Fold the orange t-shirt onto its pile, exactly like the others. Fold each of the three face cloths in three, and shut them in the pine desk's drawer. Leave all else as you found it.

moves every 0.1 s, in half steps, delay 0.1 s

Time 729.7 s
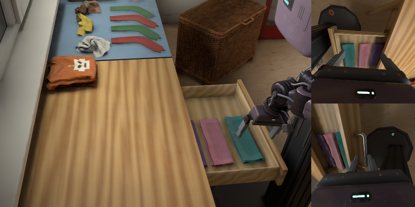C541 R633750522451587492586550513028e654630570 L592710455481598511402483486110e640635370

hold
R500500500
hold
L499500501
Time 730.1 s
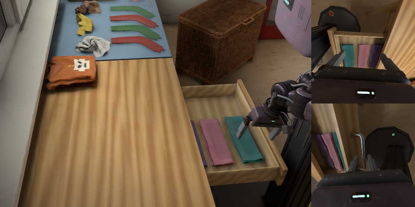C541 R633753522450586492585550513028e653632567 L591710453481598511402483486110e642634370

hold
L500500503
L498500504501500501500
hold
hold
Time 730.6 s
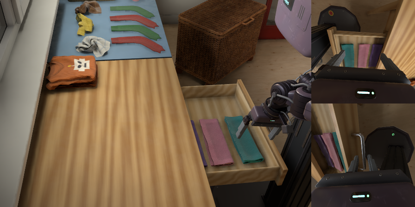C541 R633753522450586492586550513028e653632567 L591710454481597511403482486110e642635370

hold
R499502501
R497506500
R494508500
R493510498
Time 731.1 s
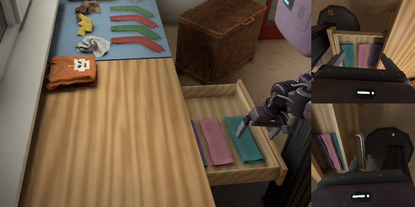C541 R633753522450586492585550513028e653632567 L591710454481597512403482486110e642634370

R494510500
R494510500500502500500
R494510500
R494510500
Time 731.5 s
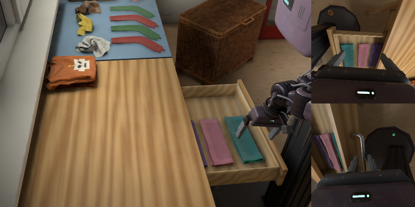C541 R631756521450586493586550512028e653634566 L591710454481597512403482486110e642634370

R494508500
R493508498
R493510501
R493510501
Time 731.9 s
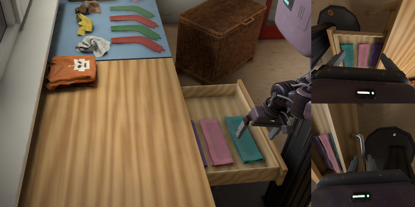C541 R630758521450586493586550512028e652635564 L591710454481597512403482486110e642634370

R494510500
R494510500
R494510500
R494510500501500499500
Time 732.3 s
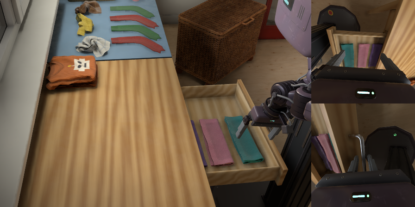C541 R629760521450586493586550512028e651636563 L591710454481597512403482486110e642634370

R494508500
R494508500
R497506500
hold
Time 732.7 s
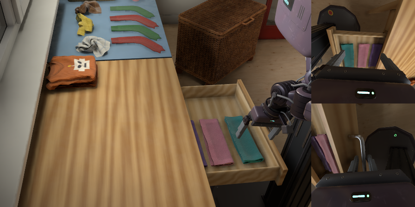C541 R627762521451587493586550512028e651638562 L591710454481597512403482486110e642634370

hold
hold
hold
R499500501
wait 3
R501500501500500500472
hold
R500500500
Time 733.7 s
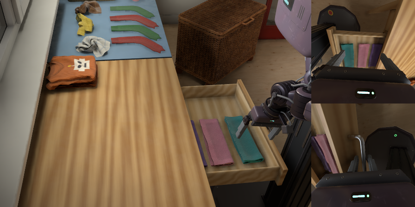C541 R627762521451587493586550512028e650638562 L591710454481597512403482486110e642634370

hold
hold
hold
hold
